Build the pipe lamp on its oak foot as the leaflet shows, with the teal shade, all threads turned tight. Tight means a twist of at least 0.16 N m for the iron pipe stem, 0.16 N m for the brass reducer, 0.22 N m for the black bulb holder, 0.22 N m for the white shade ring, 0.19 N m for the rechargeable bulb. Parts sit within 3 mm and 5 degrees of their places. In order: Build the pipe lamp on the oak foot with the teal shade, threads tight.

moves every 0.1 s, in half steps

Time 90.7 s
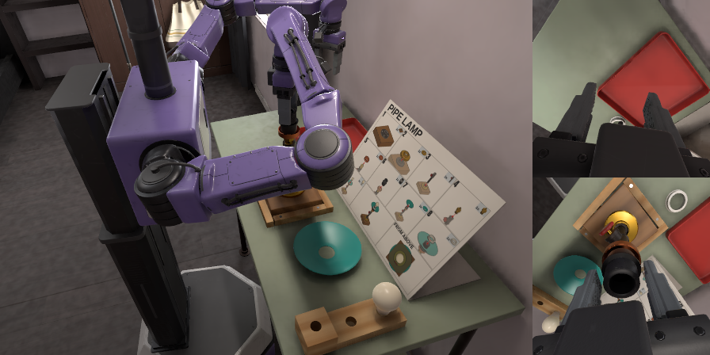C541 R509628452499600500519500598053e522602374 L546642546500600500577500436059e462590558

R500502500500378500500e502508504
R500500500500378500500e499498498
R499500498500376500500e499498498
R499500498500376500500e499496498
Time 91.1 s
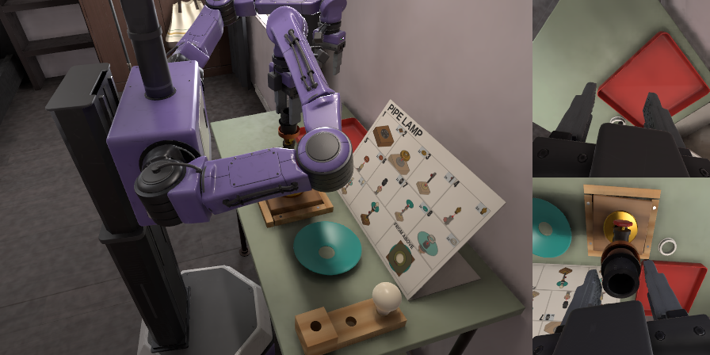C541 R509628452500600500441500581053e522603374 L546642546500600500577500436059e462591558

R500500500500376500500e500500500
R500500500500376500500e501504502
R500500500500376500500e500500500
R500500500500384500500e501502497
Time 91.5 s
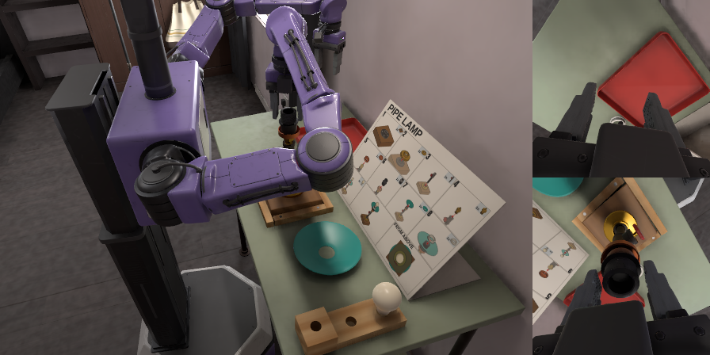C541 R509628452500600499401500511053e522603375 L546642546500600500577500436059e463591558

R500500500501422502500
R500500500501464502500e500500500
hold
hold
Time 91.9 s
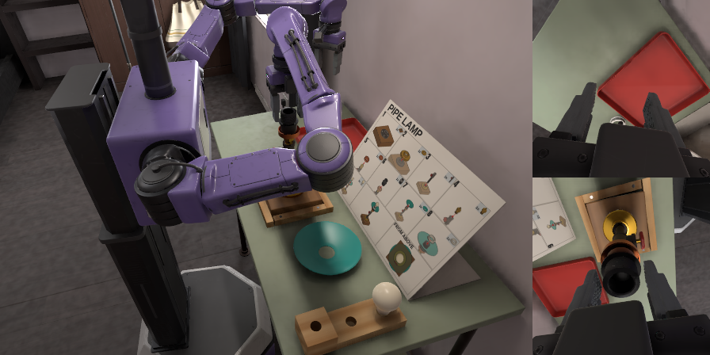C541 R509628452500600500403500476053e522603375 L546642546500600500577500436059e463591558

hold
R499500498500502500480
hold
hold
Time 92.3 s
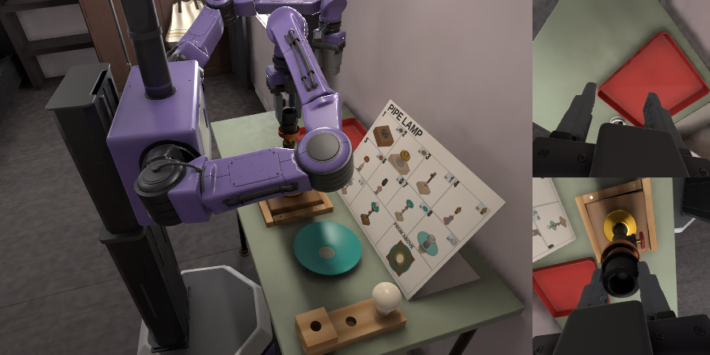C541 R509628452500600500403500477038e522603374 L546642546500600500577500436059e462591558

hold
R500500500500524500500
R500500500500570500492
R499500498499608498500e486448482
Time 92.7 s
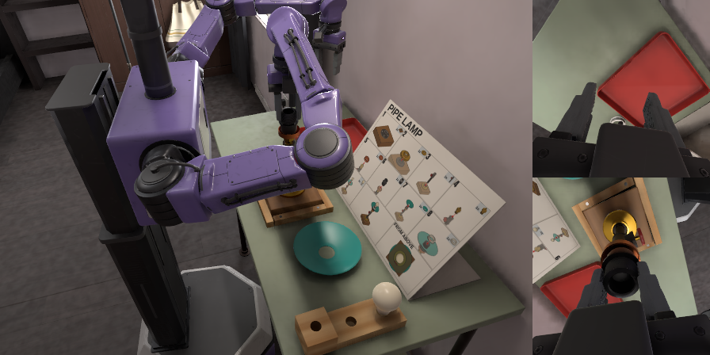C541 R509628452499600500400499505038e522600373 L546642546500600500577500436059e462591558

R499500498499624498500
R499500498500628500500
R499500498500628500500e473436483
R499500498499628498500
